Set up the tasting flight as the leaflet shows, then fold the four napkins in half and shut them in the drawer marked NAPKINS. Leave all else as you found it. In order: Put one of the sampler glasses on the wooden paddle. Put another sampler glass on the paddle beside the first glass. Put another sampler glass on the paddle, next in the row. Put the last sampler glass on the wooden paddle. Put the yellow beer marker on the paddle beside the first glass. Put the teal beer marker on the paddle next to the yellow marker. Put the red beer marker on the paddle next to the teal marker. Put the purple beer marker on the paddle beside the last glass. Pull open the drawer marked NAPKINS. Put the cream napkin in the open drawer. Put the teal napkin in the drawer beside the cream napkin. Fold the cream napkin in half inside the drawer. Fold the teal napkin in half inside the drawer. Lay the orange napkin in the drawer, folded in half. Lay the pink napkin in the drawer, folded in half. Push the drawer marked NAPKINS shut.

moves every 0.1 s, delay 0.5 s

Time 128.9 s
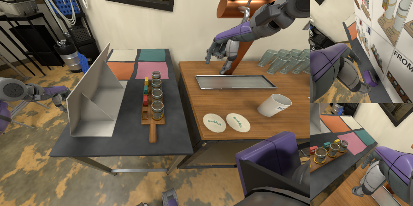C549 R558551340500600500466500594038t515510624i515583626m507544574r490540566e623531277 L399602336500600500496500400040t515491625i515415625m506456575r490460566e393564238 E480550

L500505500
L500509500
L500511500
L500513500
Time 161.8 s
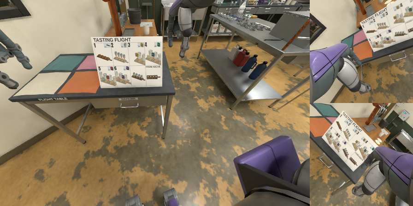C549 R520535337500600500466500594038t515510624i515583626m507544574r490540566e600508303 L429535304500600500534500406038t515490624i515417625m506457574r490460566e386521237 E480550

B509539473
B508537475
B508536475
B508534477
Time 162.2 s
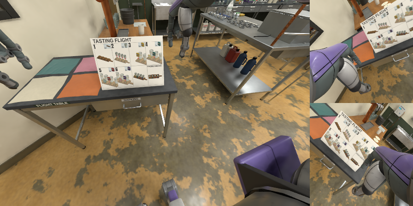C549 R520535337500600500466500594038t515510624i515583626m507544574r490540566e602508304 L429535304500600500534500406038t515490624i515417625m506457574r490460566e388521236 E480550

B508533477
B507531479
B506529480
B505527482
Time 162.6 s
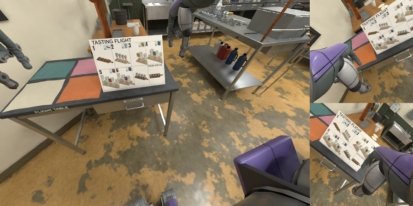C549 R520535337500600500466500594038t515510624i515583626m507544574r490540566e602508304 L429535304500600500534500406038t515490624i515417625m506457574r490460566e388521236 E480550

B505525483
B505523485
B505521486
B504518488
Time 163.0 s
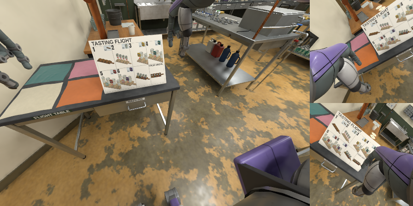C549 R520535337500600500466500594038t515510624i515583626m507544574r490540566e602508304 L429535304500600500534500406038t515490624i515417625m506457574r490460566e388521236 E480550

B503514490
B502512491
B502509493
B501507495
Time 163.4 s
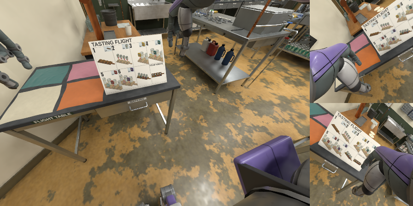C549 R520535337500600500466500594038t515510624i515583626m507544574r490540566e601508303 L429535304500600500534500406038t515490624i515417625m506457574r490460566e386521237 E480550

B501504498
hold
hold
hold
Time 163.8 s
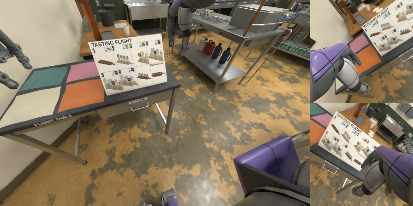C549 R520535337500600500466500594038t515510624i515583626m507544574r490540566e601508303 L429535304500600500534500406038t515490624i515417625m506457574r490460566e387521237 E480550

E512500
E537500
E564500
E577500
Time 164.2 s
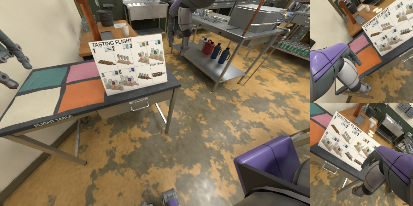C549 R520535337500600500466500594038t515510624i515583626m507544574r490540566e601508303 L429535304500600500534500406038t515490624i515417625m506457574r490460566e386521237 E480550

E567500
hold
hold
hold
